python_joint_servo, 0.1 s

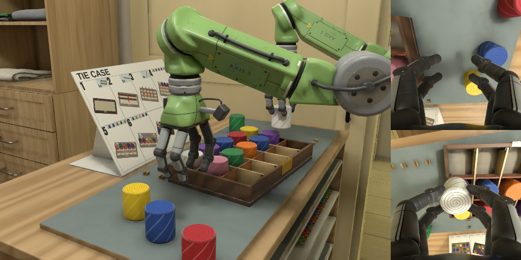R joints -10 -29 81 67 105 164 32, 434 -135 152, 0 -1 -100, 10 99 -1, 33, tips 19 -24 145, 18 24 145, -18 25 146, -18 -25 146. L joints 17 -17 75 53 124 144 11, 473 311 115, -1 -1 -100, 11 99 -1, 49, tips 19 33 147, 18 -32 146, -18 -33 147, -18 32 146. Torso joints 809. Base. Camera 110 889 386, 49 -83 -27, -86 -51 0
right.servo_j([-0.183, -0.514, 1.408, 1.169, 1.841, 2.855, 0.562])
right.gripper.move(0.033)
right.move_thumb(0.019, -0.024, 0.145)
right.move_index(0.018, 0.024, 0.145)
right.move_middle(-0.018, 0.025, 0.146)
right.move_ring(-0.018, -0.025, 0.146)
left.servo_j([0.289, -0.300, 1.302, 0.925, 2.159, 2.513, 0.184])
left.gripper.move(0.049)
left.move_thumb(0.019, 0.033, 0.147)
left.move_index(0.018, -0.032, 0.146)
left.move_middle(-0.018, -0.033, 0.147)
left.move_ring(-0.018, 0.032, 0.146)
torso.move(0.809)
base.move(0.000, 0.000, 0.000)

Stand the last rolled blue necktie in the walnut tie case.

right.servo_j([-0.334, -0.466, 1.372, 1.164, 1.822, 2.885, 0.689])
right.gripper.move(0.018)
right.move_thumb(0.018, 0.002, 0.134)
right.move_index(0.018, -0.014, 0.126)
right.move_middle(-0.018, -0.015, 0.126)
right.move_ring(-0.018, 0.015, 0.125)
left.servo_j([0.406, -0.208, 1.260, 0.860, 2.181, 2.473, 0.096])
left.move_thumb(0.019, 0.032, 0.147)
left.move_middle(-0.018, -0.032, 0.147)
